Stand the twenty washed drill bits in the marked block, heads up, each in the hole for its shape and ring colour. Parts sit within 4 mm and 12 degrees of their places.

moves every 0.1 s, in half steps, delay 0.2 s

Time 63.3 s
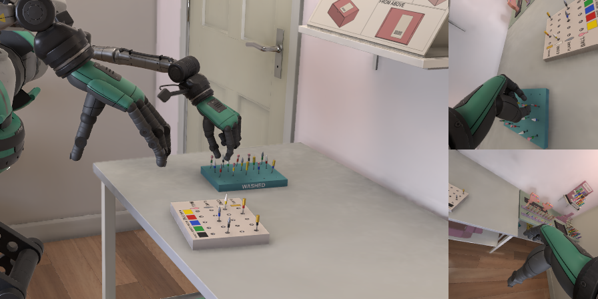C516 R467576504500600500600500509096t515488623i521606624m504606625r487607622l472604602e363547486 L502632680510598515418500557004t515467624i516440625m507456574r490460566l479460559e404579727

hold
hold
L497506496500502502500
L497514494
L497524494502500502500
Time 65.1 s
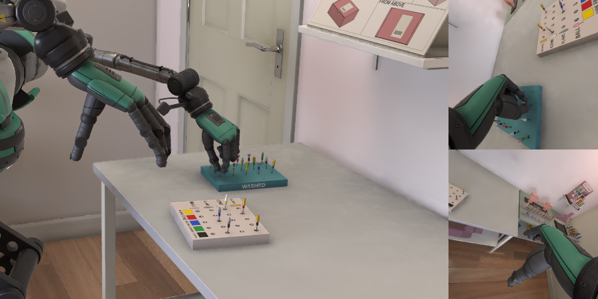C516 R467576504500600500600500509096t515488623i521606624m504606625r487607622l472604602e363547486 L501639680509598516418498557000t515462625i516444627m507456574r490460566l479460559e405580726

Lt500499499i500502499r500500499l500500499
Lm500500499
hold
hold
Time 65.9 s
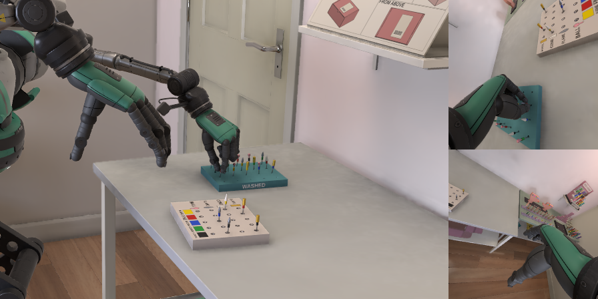C516 R467576504500600500600500509096t515488623i521606624m504606625r487607622l472604602e363547486 L501639680509598516418498557000t515462625i516445626m507456573r490460565l478460558e405580726

Lt500503500i500497500
Lt500503500i500496500
Lt500504500i499495500r500500501l500500501
hold
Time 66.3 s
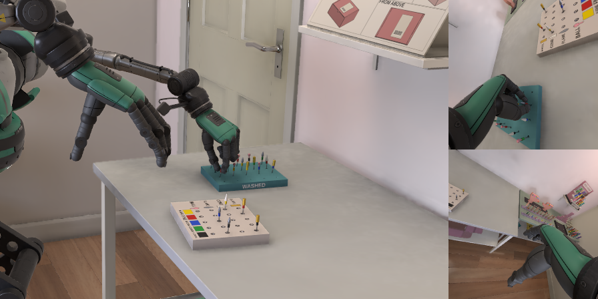C516 R467576504500600500600500509096t515488623i521606624m504606625r487607622l472604602e363547486 L501639680509598516418498557001t515465625i516442626m507456574r490460565l478460558e405580726

hold
hold
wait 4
L502496502499500504500
L506492501499500508500
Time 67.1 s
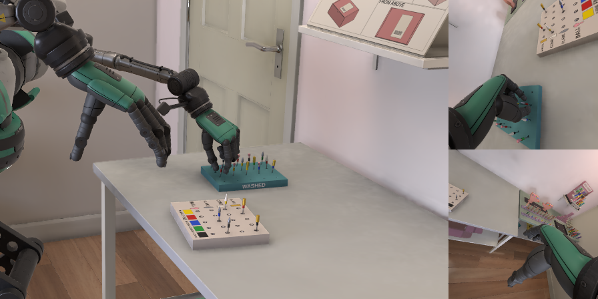C516 R467576504500600500600500509096t515488623i521606624m504606625r487607622l472604602e363547486 L501639680509598516418498557005t515468625i515439626m507456574r490460566l478460559e405580726

L504496501499500508500
L502502502
L500504500
hold
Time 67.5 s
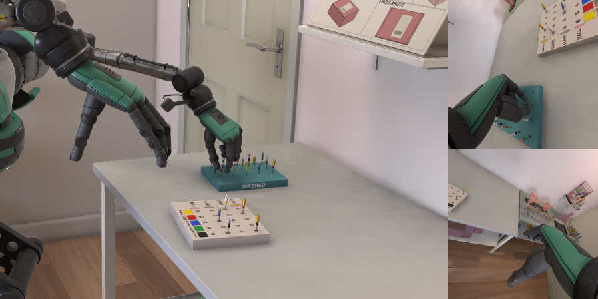C516 R467576504500600500600500509096t515488623i521606624m504606625r487607622l472604602e363547486 L502639680505599516418495557005t515468625i515439626m507456574r490460566l478460559e407580726

hold
Lt501495500i501505500
Lt500493500i501507500
Li501508500
Lt500494500i501507499
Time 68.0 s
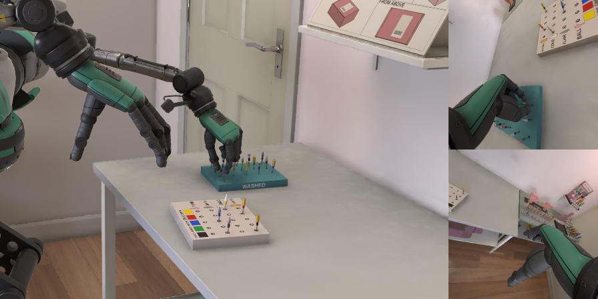C516 R467576504500600500600500509096t515488623i521606624m504606625r487607622l472604602e363547486 L502639680505599516418495557000t515464625i516442626m507456574r490460566l478460559e407580726

Lt500498499i500503499
Lm500500499r500500499l501500499
hold
hold
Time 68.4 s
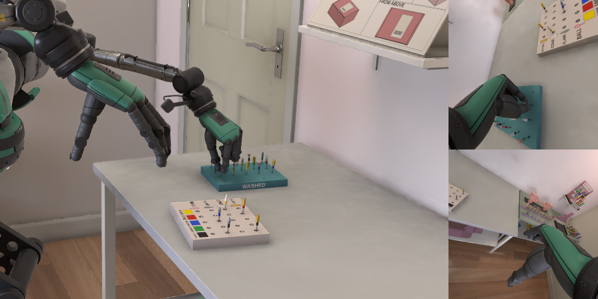C516 R467576504500600500600500509096t515488623i521606624m504606625r487607622l472604602e363547486 L502639680505599516418495557000t515463625i516446626m507456574r490460566l478460559e407580726

Lr500500499
L498498500500500498500
L494496503496500490500
L490492504492500479500
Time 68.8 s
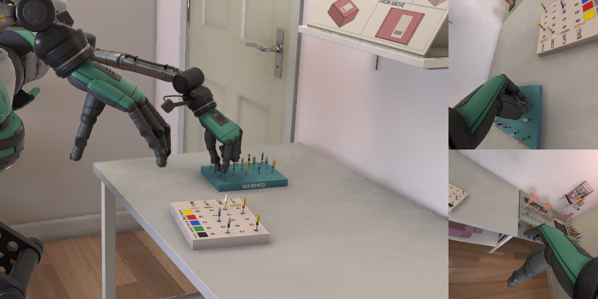C516 R467576504500600500600500509096t515488623i521606624m504606625r487607622l472604602e363547486 L502639680505599516418495557000t515463625i516446626m507456573r490460565l479460558e407580726

L490482504493500481500
L496470501
L501452492
L500438478500498500500
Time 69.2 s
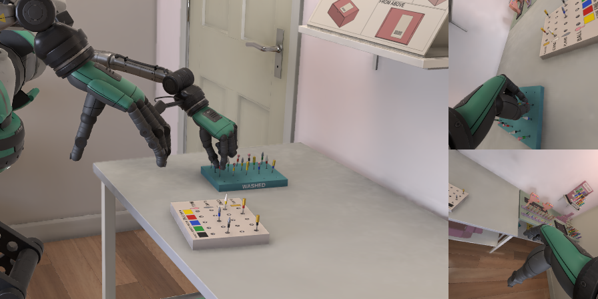C516 R467575504500600500600500509096t515488623i521606624m504606625r487607622l472604602e363547486 L501636680516598512418506557000t515463625i516446626m507456573r490460565l479460558e401580727

L499442447
L498458417500496500500e542488486
L497478401500494500500e553490480
L498492395500494500500e561494475
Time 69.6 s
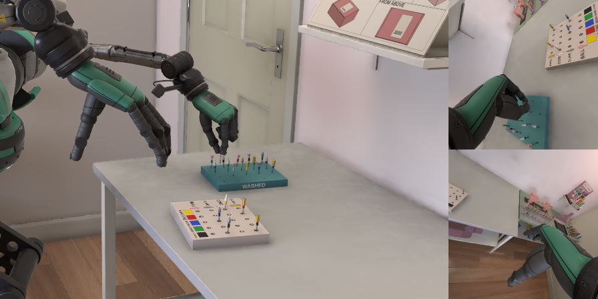C516 R467576504500600500600500509096t515488623i521606624m504606625r487607622l472604602e363547486 L501624670516598512417506556000t515463625i516446626m507456573r490460565l479461558e405578726

L497498393498494498500e564498470
L497502393498494498500
L498500395500494498500
L497498393500494498500
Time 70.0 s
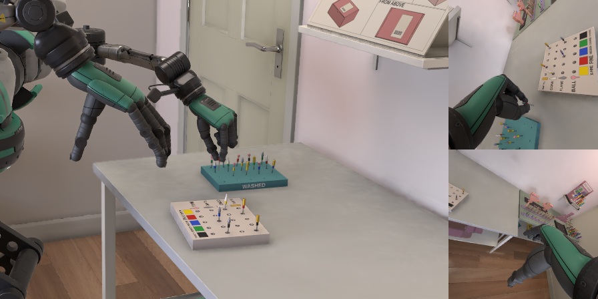C516 R467576504500600500600500509096t515488623i521606624m504606625r487607622l472604602e363547486 L501624648516598512415507552000t515463625i516446626m507456573r490460565l479461558e418577720

L497502393500494498500
L498508395e570500437
L499524411498496500500e558504439
L498538431498496498500
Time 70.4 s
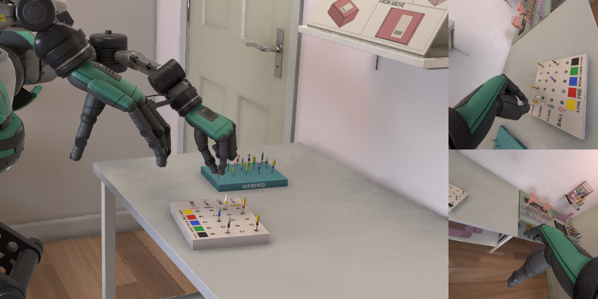C516 R467576504500600500600500509096t515488623i521606624m504606625r487607622l472604602e363547486 L500624626516598513413508549000t515463625i516446626m507456573r490460565l479461558e434578708

L497544460
L499536484
L500520498500500500500
hold
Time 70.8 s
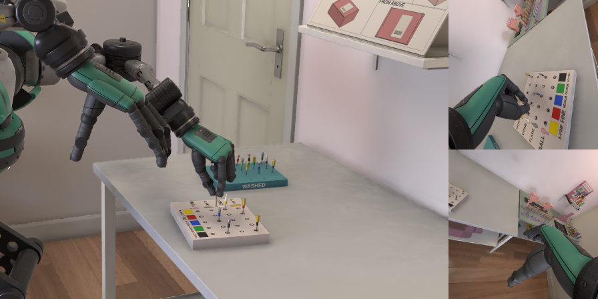C516 R467576504500600500600500509096t515488623i521606624m504606625r487607622l472604602e363547486 L500632616516598512412509547000t515463625i516446626m507456573r490460565l479461558e440581701

hold
L500500500
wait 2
L498506500
L498512500500500502500
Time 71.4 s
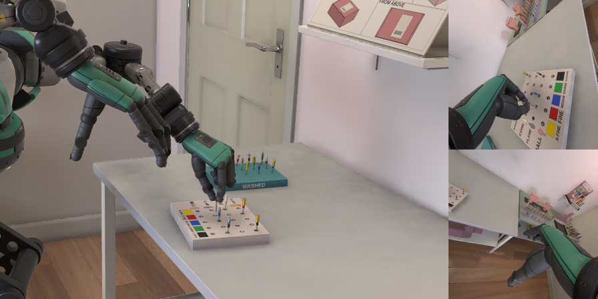C516 R467576504500600500600500509096t515488623i521606624m504606625r487607622l472604602e363547486 L500633616516598513412509547000t515463625i516446626m507456573r490460565l479460558e440582701

L498514500
L500512500
L500514500
L500514500
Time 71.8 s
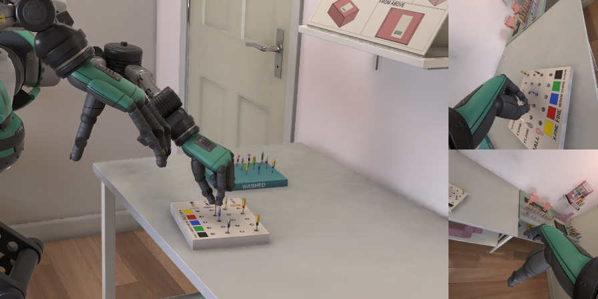C516 R467576504500600500600500509096t515488623i521606624m504606625r487607622l472604602e363547486 L500636616515598513412508547000t515463625i516446626m507456573r490460565l479461558e440582701

L500510500
hold
hold
hold
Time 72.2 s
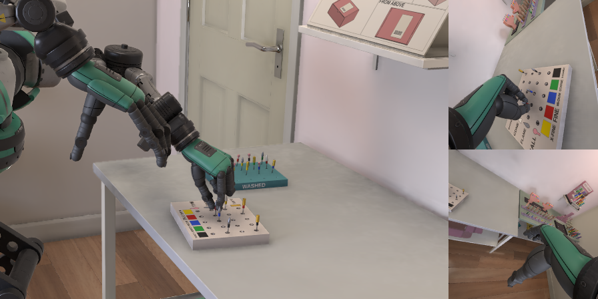C516 R467576504500600500600500509096t515488623i521606624m504606625r487607622l472604602e363547486 L500638616515598513412508547000t515463625i516446626m507456573r490460565l479461558e440584701

Li500501500
Lt500501500i500501500
Li500499500
Lt500502500i500498500
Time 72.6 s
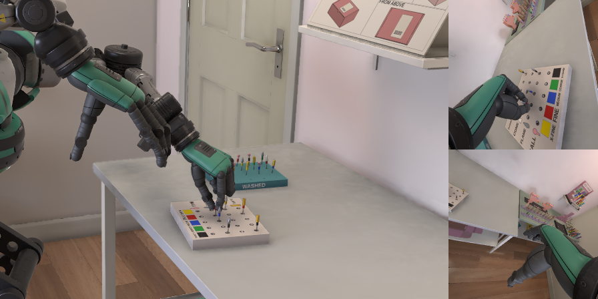C516 R467576504500600500600500509096t515488623i521606624m504606625r487607622l472604602e363547486 L500638616515598513412508547000t515463625i516445626m507456573r490460565l479461558e440584701

Lt500502500i500497500
Lt500503500i499496500
Lt500504500i499494500m500500501r500500501
Lt500502500l500500501
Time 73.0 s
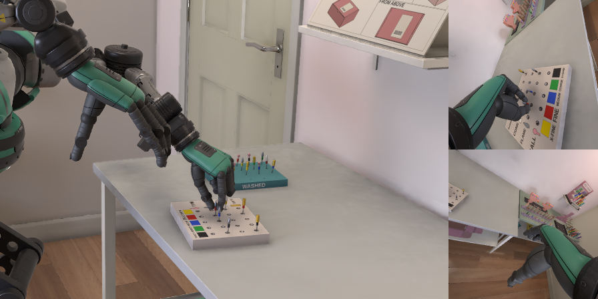C516 R467576504500600500600500509096t515488623i521606624m504606625r487607622l472604602e363547486 L500638616515598513412508547001t514466625i516443626m507456573r490460565l479461558e440584701

Li500497500
hold
L500490500
L498472500
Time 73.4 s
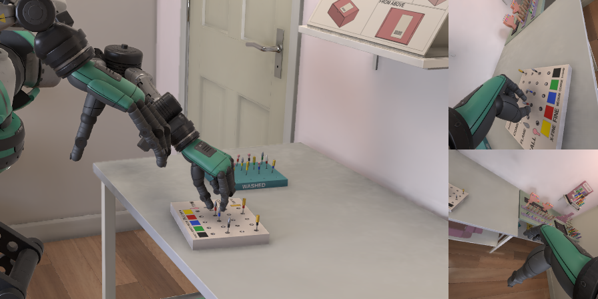C516 R467576504500600500600500509096t515488623i521606624m504606625r487607622l472604602e363547486 L500638616515598513412508547005t514468625i516439626m507456574r490460566l479461559e440584701

L501456516500502500500e491474516
L506448546500506500500e472470537
L512456579498512500500e448476560
L514476603496518501500e429488571
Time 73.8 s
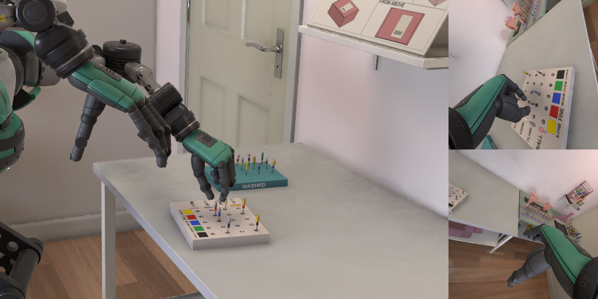C516 R467576504500600500600500509096t515488623i521606624m504606625r487607622l472604602e363547486 L501630620516598512413508548005t514468625i516439626m507456574r490460566l479461559e437580704

L517492617496520501500e421496569
L517500619496522501500e423500558
L519498619498524500500e429498547
L517500619498526502500
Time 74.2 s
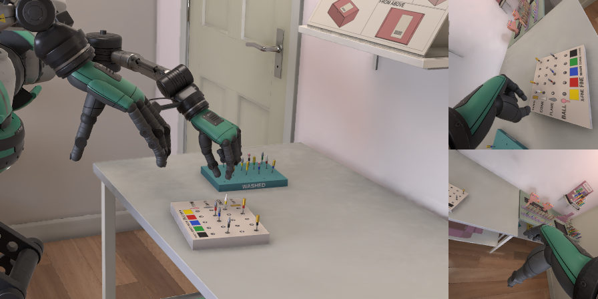C516 R467575504500600500600500509096t515488623i521606624m504606625r487607622l472604602e363547486 L503627640516598508419509558005t514468625i516439626m507456574r490460566l479461559e426578715

L517498617496526503500
L517500617496524501500
L515504611498520500500
L514510603498518500500
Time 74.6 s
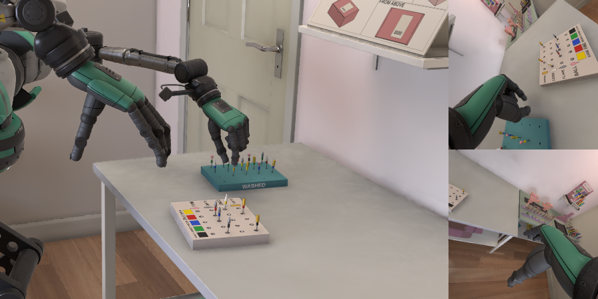C516 R467576504500600500600500509096t515488623i521606624m504606625r487607622l472604602e363547486 L507627667516599502432510573005t514468625i516439626m507456574r490460566l479461559e411579724

L512516579498514500500
L506522548500508500500
L501520520
L501512506
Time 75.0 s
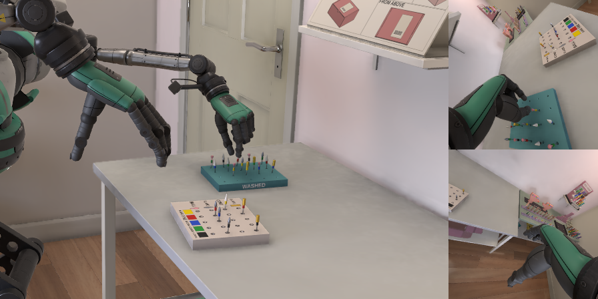C516 R467576504500600500600500509096t515488623i521606624m504606625r487607622l472604602e363547486 L509630684516599499439511579005t514468625i516439626m507456574r490460566l479461559e409581725

hold
L500500498
hold
hold
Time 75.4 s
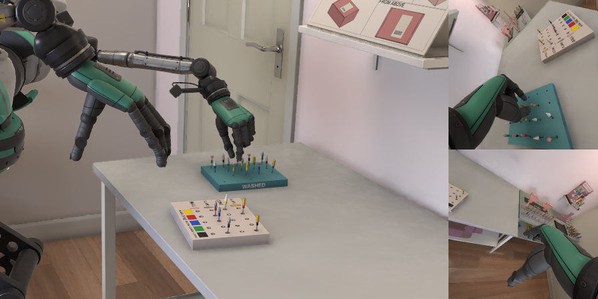C516 R467576504500600500600500509096t515488623i521606624m504606625r487607622l472604602e363547486 L510632685516599499439511579005t514468625i516439626m507456574r490460566l479461559e409582725

hold
L498522498496500503500e500500500
L497542496492500503500e504506497
L497542496494500503500
L497526496
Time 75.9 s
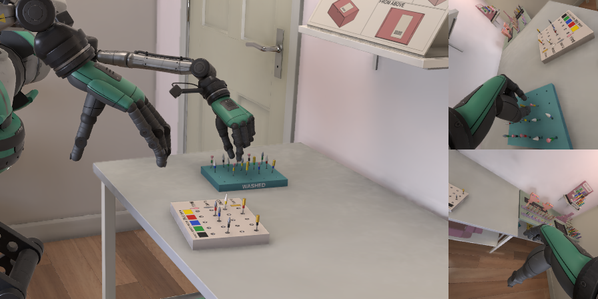C516 R467576504500600500600500509096t515488623i521606624m504606625r487607622l472604602e363547486 L509635684515599498439511579005t514468625i516439626m507456574r490460566l479461559e409582725

L500512498
hold
hold
hold
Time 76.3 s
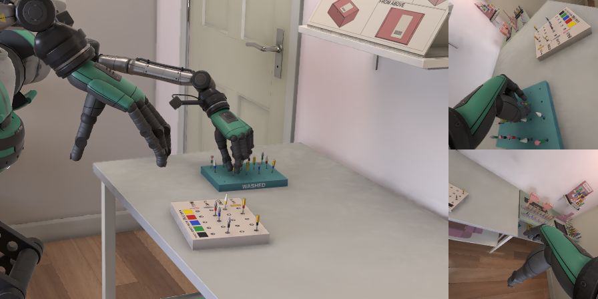C516 R467576504500600500600500509096t515488623i521606624m504606625r487607622l472604602e363547486 L509640684514599496439512578005t514468625i516439626m507456574r490460566l479461559e410583724

Lt501494500i501507500
hold
Lt501494500i501508500
Lt500494500i500506499
Lt500498499i500504499
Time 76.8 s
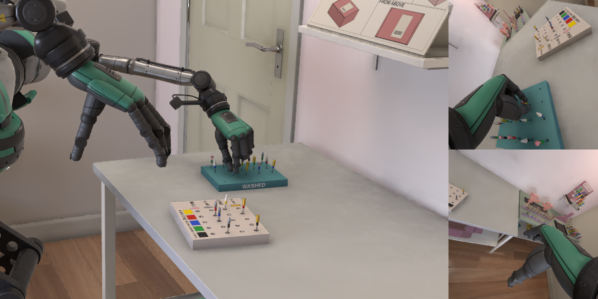C516 R467576504500600500600500509096t515488623i521606624m504606625r487607622l472604602e363547486 L509640684514599496439512578000t515463625i516445626m507456574r490460566l479461559e410583724

L498500500m500500499
Lr500500499l500500499
Li500502499
hold
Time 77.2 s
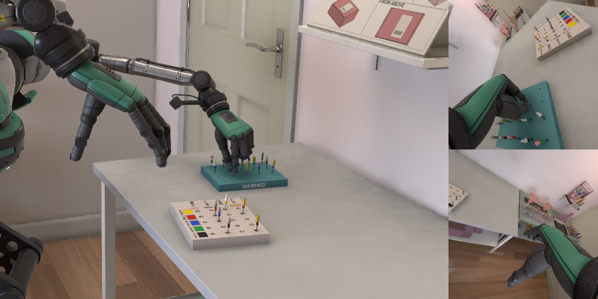C516 R467576504500600500600500509096t515488623i521606624m504606625r487607622l472604602e363547486 L509640684514599496439512578000t515463625i516446626m507456573r490460566l479461559e409583724

L500498498504500497500
L497494496508500490500
L495484497510500488500
L495474497
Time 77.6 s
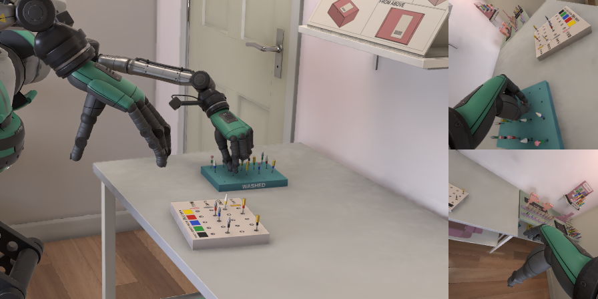C516 R467576504500600500600500509096t515488623i521606624m504606625r487607622l472604602e363547486 L509639683517599499439511579000t515463624i516446626m507456573r490460565l478461558e408583725

L497458492
L495438483500496500500
L489436459500490500500
L477452429500486500500
